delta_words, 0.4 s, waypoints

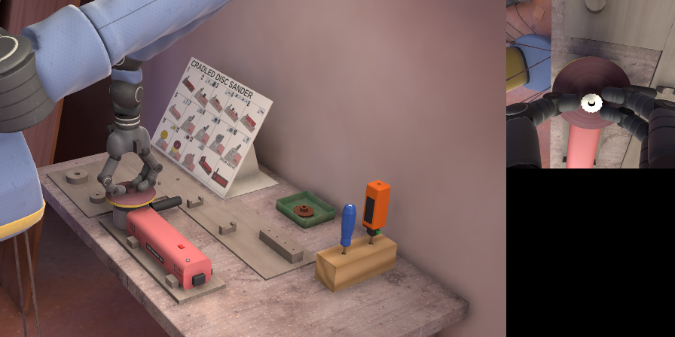R -262 924 1694, 1 100 0, 77 -1 64, 28, tips 0 -26 158, 15 25 160, -15 25 160. Base. Camera 1026, 2 45 89, 100 -5 0

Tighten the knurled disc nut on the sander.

R right 0 ccw 4 close 24t500514494i500487495m500487495 B500500500
